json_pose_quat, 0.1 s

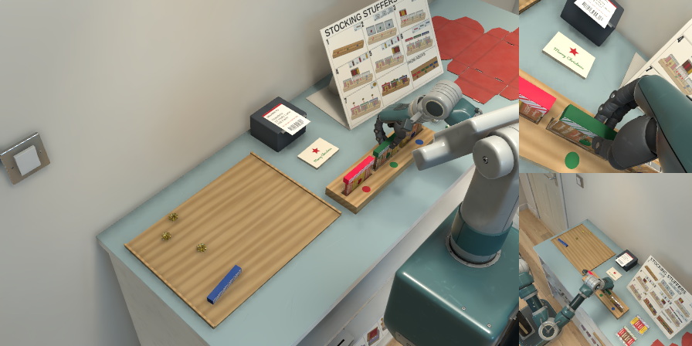R 447 -427 94, 1 0 -100, 100 -3 1, 11, tips 14 34 124, 24 59 125, 6 60 125, -10 43 56, -22 41 51. Base. Camera -89 588 1149, 48 -49 -73, -72 -69 -2
{"arm": {"position": [0.447, -0.427, 0.094], "rotation": [0.003, 0.717, 0.697, 0.005], "gripper": 0.011, "thumb": [0.014, 0.034, 0.124], "index": [0.024, 0.059, 0.125], "middle": [0.006, 0.060, 0.125], "ring": [-0.010, 0.043, 0.056], "little": [-0.022, 0.041, 0.051]}, "base": [0.000, 0.000, 0.000]}

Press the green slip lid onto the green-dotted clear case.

{"arm": {"position": [0.446, -0.427, 0.089], "gripper": 0.000, "thumb": [0.017, 0.059, 0.114], "index": [0.022, 0.047, 0.120], "middle": [0.005, 0.047, 0.119], "ring": [-0.011, 0.042, 0.056], "little": [-0.021, 0.041, 0.052]}}
